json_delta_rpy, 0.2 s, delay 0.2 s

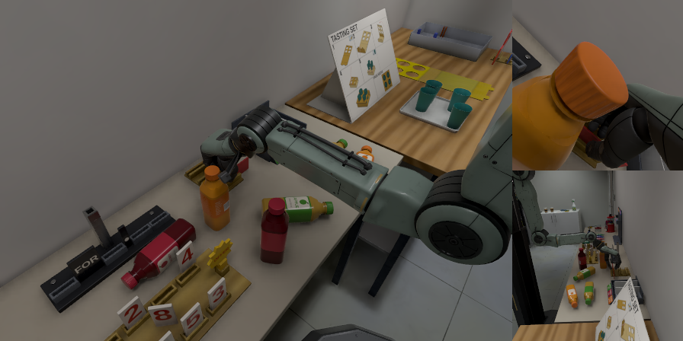R 586 66 51, 11 -19 -98, 98 16 8, 15, tips 20 39 149, 31 73 150, 8 73 150, -14 48 79. Base. Camera 86 388 606, 56 -48 -68, -64 -77 2

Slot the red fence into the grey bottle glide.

{"arm": {"grip": 0.10, "thumb": {"thumb_x": -0.2, "thumb_y": 3.2, "thumb_z": -0.5}, "index": {"index_x": -0.8, "index_y": -5.1, "index_z": 0.0}, "middle": {"middle_x": 0.0, "middle_y": -3.9, "middle_z": 0.0}}}
